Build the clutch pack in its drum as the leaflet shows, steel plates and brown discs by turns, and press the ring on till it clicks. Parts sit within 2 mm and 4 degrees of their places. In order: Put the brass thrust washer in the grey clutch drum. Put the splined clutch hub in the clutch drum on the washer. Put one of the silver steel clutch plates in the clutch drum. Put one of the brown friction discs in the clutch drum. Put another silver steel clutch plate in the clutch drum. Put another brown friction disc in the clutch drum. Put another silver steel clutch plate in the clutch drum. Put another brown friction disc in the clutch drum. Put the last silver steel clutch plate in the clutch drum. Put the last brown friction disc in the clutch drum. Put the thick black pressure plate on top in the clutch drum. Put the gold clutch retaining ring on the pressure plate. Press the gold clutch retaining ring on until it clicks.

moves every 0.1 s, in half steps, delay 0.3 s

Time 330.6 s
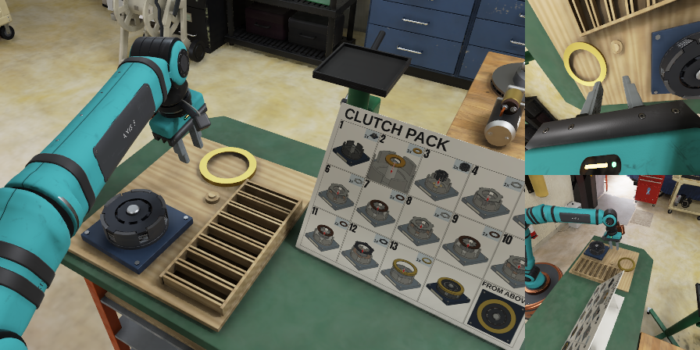C541 R463652443509599515446517417036

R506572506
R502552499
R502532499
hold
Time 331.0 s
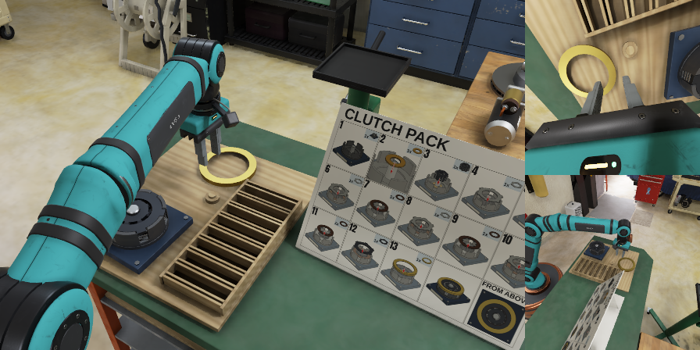C541 R470664450500600500446500416036

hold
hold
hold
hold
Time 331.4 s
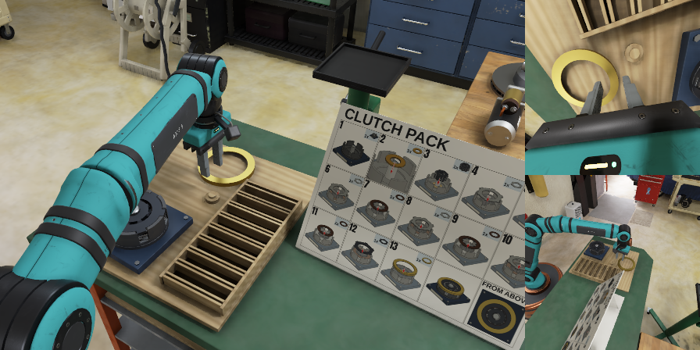C541 R470671451500600500446500416036

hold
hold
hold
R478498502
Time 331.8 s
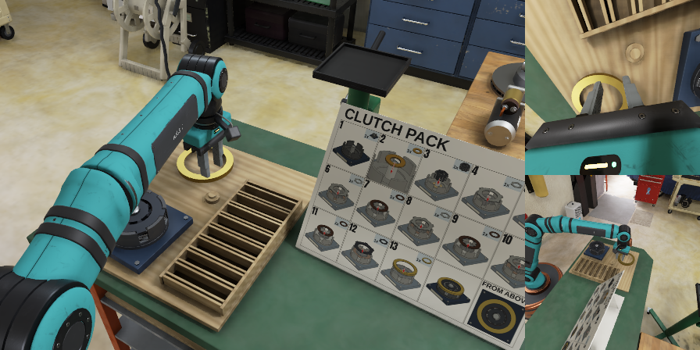C541 R470672451500600500446500416036

R453498509
R432496513
R428496513
R438496511
